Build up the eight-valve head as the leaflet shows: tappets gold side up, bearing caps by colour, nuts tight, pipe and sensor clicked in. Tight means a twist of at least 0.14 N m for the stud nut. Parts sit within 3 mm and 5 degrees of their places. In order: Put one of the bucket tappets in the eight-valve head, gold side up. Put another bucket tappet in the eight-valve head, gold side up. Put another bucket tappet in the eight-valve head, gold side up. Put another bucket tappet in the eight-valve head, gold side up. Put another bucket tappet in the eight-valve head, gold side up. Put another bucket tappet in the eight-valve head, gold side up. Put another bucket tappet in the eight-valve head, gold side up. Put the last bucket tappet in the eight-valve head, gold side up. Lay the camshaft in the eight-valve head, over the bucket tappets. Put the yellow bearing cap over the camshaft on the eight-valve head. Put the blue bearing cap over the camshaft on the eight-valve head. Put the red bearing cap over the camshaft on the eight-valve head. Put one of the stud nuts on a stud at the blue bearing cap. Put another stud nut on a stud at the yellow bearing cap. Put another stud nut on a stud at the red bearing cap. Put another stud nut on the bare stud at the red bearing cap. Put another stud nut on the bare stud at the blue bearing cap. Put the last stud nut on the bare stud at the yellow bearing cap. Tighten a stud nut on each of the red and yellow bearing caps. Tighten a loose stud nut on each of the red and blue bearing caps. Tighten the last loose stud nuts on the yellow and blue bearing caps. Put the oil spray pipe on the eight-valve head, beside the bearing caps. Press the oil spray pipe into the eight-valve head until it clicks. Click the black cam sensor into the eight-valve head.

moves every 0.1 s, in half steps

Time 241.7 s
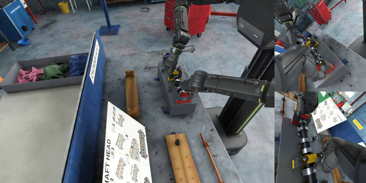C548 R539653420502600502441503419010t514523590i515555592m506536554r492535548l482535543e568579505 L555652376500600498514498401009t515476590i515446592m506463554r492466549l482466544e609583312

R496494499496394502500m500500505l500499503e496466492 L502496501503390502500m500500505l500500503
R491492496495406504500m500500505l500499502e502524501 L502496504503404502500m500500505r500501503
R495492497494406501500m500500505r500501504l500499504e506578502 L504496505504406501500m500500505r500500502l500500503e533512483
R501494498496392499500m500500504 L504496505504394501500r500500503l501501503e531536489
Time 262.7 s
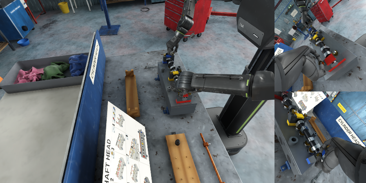C548 R548651466500600501409501458002t514528590i517550591m506536554r492534549l482534545e594583542 L542651375500600498497498400002t516471590i517450591m505464554r492466549l482467544e599581319

R503498499499554502500t500500501i499500500r500500501l500500501 L505498503506578499500t500501500i498500500r500500501l500500501
R503498499500494500500t500499500i499502500e500496500 L504498501503504499500t500501500i499499500
R501500498500430500500t500499500i499503500e516472516 L503500499501434498500t500502500i500498500
R501500498500392500500t501498500i500503500 L502500497500394500500t500502500i500497500
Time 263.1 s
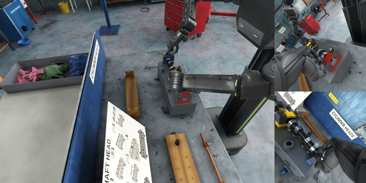C548 R548651466501600500406501465005t514526590i516551591m505536555r492534550l482534545e594584542 L542651375500600500480500402004t516473590i516449591m505464555r492466550l482467545e596582322

R504498498499380502500t501496500i500504500m500500501e505444511 L504498498502380501500t500504500i499495500e556468448
R501496498496384502500t500496500i499504500m500500503r500500502l500500501 L502496497502382501500m500500501
R496494499496394502500m500500505r500500504 L503496499503390502500t499502500i499498500m500500502r500500502l500500501
R491494499498402503500t500499500m500500505l500500501e480488487 L504496501503400502500m500500504e517456485
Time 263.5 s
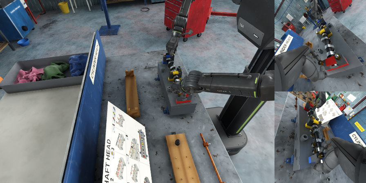C548 R549652465501600501447502415011t515523590i515556591m505536558r492534552l482534546e594575543 L542652374500600498544498410010t516477590i515444592m505464556r492466551l482467545e604576315

R492494497498406503500l500500501e484530484 L505496503504406501500m500500505l500500501e522492481
R499494497496396502500m500500502r500500502l500500501e491536492 L507496504504398501500t499500501r500500502l500500501e527536482
R505494496496382499500l500500501 L503496502503384502500m500500503l500500501
R506496494496368499500t500505500i500495500l501499503 L499494497501368506500t500496500i501505500r500500503l500500504
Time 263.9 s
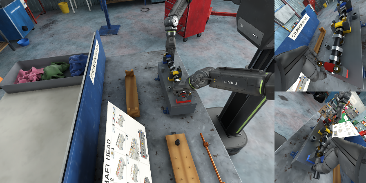C548 R547652466500600502500502400011t515522590i515556591m505536562r492534555l482534547e590579540 L543652375503600499584497446010t514477591i514444592m505464561r492466553l482467547e608578312

R506496492496356499500 L493492496500356507500t500495500
R504496493496372499500 L493492496502370508500i500503500
R503496495497410498500i500497500 L497494498500406507500i499499499
Rt500503498i501495498 Lt500503500i500501500
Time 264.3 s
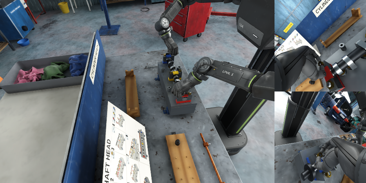C548 R548651465500600499564500423004t515527591i515551591m505536562r492534556l483533550e581584529 L542651375501600501599499513005t514474591i515448592m505464562r492466555l482467550e605585315

R506498499500486500500t501513493i503486492m500500498r500500498l500500498 L503496499499484502500t501491495i502511495m500500499r500500499l500500499e486498510
R504500501502526501500t503522485i505480484m500500497e510492514 L503498499500526500500t503481488i505520488m500500497r500500498l501500498
R502500501502574501500t503522485r500500497 L500500500500576500500t504475483i506522482r500500497
R501498503502614501500t503523486i505480486m500500497l501500498 L502500501498614499500t504477484i505520484m500500497l501500498
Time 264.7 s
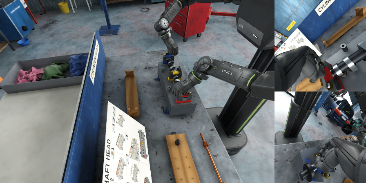C548 R548651464500600500559500419002t515527590i515549591m506536559r492534553l482533548e582583530 L542651375501600500600499506003t514473590i515451590m505464560r492466553l482467549e605584315

R502500504500634500500t502520488i504482488r500500498e564478569 L503500502500634500500i505521485m500500497r500500498l500500498e524452478
R502500504498636499500t501517491i503485491m500500497r500500498l501500498 L503500502502634501500t503480487i504519487r500500498l500500498
R502500504497624501500t501513493i503487493r500500498l500500498 L500500500502622504500t503483490i504517490m500500497r500500498l500500498
R505500503497612501500t501509495i502491496m500500497r500500498l500500498 L497500501501608506500t503487493i503515492r500500498l500500498
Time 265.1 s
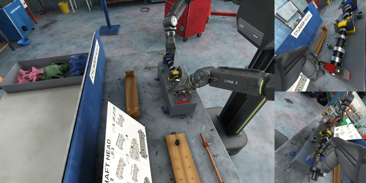C548 R547651465500600502490502400002t515528590i515549591m506536556r492534551l483533546e591579540 L542651375503600499578498438002t514471590i515450591m505464557r492467551l482467546e607576312

R506500502496604499500t500506497i501493497r500500498l500500498e532500524 L497498501501602506500t502492496i502511495m500500497r499500498e485526512
R507500500496606499500t500505498i501494498m500500498r500500498e533530522 L499498502502606504500t502495497i502508496r499500498l500499498
R507500500497614501500m500501498l500501499 L501498503504614501500t501497498i501506497m500499498r500499498
R504498501498626503500t501505498i502492496r500501499 L502498504504626501500i501505498l500499498
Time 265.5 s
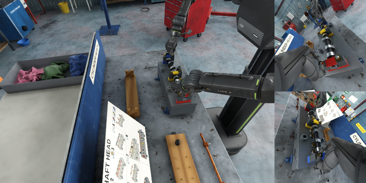C548 R548652466502600502437503422002t514529590i515551592m506537554r492533549l483533544e596581544 L542651375501600498532498405002t515472590i516450591m505463554r492466548l482466544e604581315

R502496501498638506500t501504498i502493496 L504498505506636499500r500499499e428530568
R500492500497616508500t500501500i500497499m500500501 L505496503506614499500t500498499i501503499r499500500l500500501
R500492500497576508500t500499500i499501500m500499501r500499500l500499500 L505496503506574499500t499500500i501500500m500501501r500501501
R500494500497504505500t500498500i499502500 L503498502503502499500t500501500i500499500r500501501e495494504
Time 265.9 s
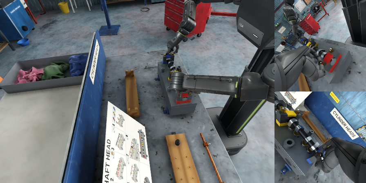C548 R548652466501600501403501475003t514528590i515551592m506537553r492534548l482534544e594588541 L542651375500600500470500405003t515472590i516450591m505463553r492466548l482466544e595585323

R501496498498434503500t500498500i499502500 L503498499500434500500t500502500i500498500
R502498497499392502500t500498500i499503500 L502498497500390500500t500502500i499497500
R502496497499376502500t500497500i500504500e507448514 L502498497500376500500t500504501i500496500
R499494497496378502500m500500501r500500501l500500501 L501496498502376501500t500503500i500497500m500500502r500500501l500501501
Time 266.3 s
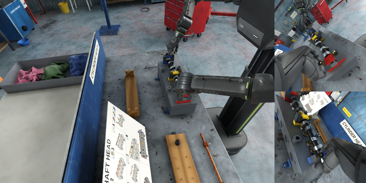C548 R549652465501600502424502435007t514525590i515554592m506536554r492533548l482533544e597584544 L542651375500600498514498401007t515475590i515447591m505464554r492467549l482466545e602582317

R494494498496386502500i500502500 L501496498503384502500i499498500m500500505r500500502l501501502e531446472
R491494499495394504500m500500504r500500502l500500501e477476487 L503496502503394502500i499499500m500500505r500499504l501501503e522460481
R494494498494396501500m500500505r499501504l500500503e466498475 L507496504504398501500t499500500m500500505r500500503l501501502e524500485
R499494497494388501500t500499501m500500505r500500503 L507496504504390501500m500500504l500501502e529550486
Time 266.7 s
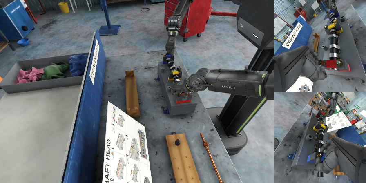C548 R547652466500600502475502403010t514524590i515556592m506536557r492533551l482533545e593580542 L542652375502600498569498427010t515477590i515445591m505464559r492466552l482467547e607576313

R503494492496376499500t500501501i500497500m500500505r500501505l500500505 L502496501502376504500t500498500i500502500r500500503l500500503
R506494492496364499500t500504501i500495500 L498494496501362506500t500496500i500505500
R504496493496358499500i501495500 L494492494502356508500
R503496495496386499500i501496500 L495494497502384508500t500497500i500499500
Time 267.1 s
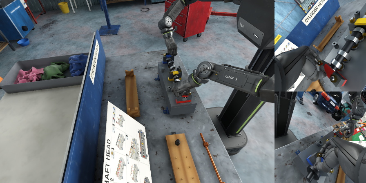C548 R548651465500600501535501407006t514526591i515553592m506536562r492534555l482533550e584583533 L543652375503600499598497479006t514474590i515447592m505464562r492466555l482467550e608586313

R504496498497426498500t501501498i501496498e460504452 L499494497500422507500i500499500
R504496498500468500500t502512493i503487492m500500498r500500498l501500498 L501496498499464504500t500499499i501504498e480506516
R504498501500500500500t503521486i504480484m500500497 L503498499499498502500t502487493i503515492m500499498r500500498l500500498
R503500502502546501500t503523485i502480484r500500497 L500498500497546501500t503478486i505522485m500500497
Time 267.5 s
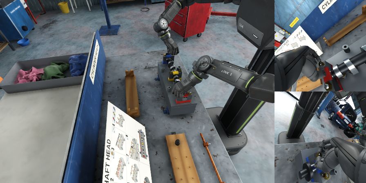C548 R548651465500600499569499428002t514527590i521548591m506536561r492534554l482533549e580584528 L542651375500600501598500520003t514473590i516451590m505464562r492466555l482467550e605588316

R502500501502592501500t504522486i499481487m500500497l501500498 L502500501498592499500t504476483i505521484r500500497l501500498
R500498500502624501500t504519488i502482488m500500497r499500498e559486566 L502500501498624499500t504476484m500500497l501500498
R499500502500638500500t503517490i502484490r499500498l500500498 L503500502500638500500t504477485i504520486r500500498e518448481
R499500502497634501500t502512493i502488493m500500497r500500498l500500498 L502500501502634501500t504479487i504519488m500500497r500500498l500500498
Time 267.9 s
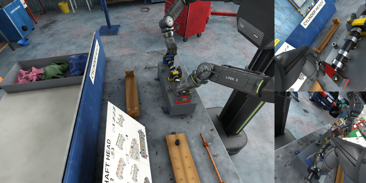C548 R548651465499600502519502402002t515528590i516549591m506536557r492534552l483533547e588581537 L542651375502600499593498463002t514472590i515450590m505463558r492466552l483467547e609583312

R501500503497624501500t501508496i501492496r500500498 L500500500502622504500t504483489i504517490r500500498l500500498
R503500502494614501500t500505498i500495498m500500497r500500498l500500498e538490530 L500500500502612504500t503488493i502514493m500500497r500500498e477488513
R506500502494614501500t499503499i500496499r500500498e537522524 L499500502502612504500t503491495i502511495r500500498l500500498
R506498499496618502500m500501499r500501498l500501499 L501500503503618502500t502494496i501509496m500500498r500499498
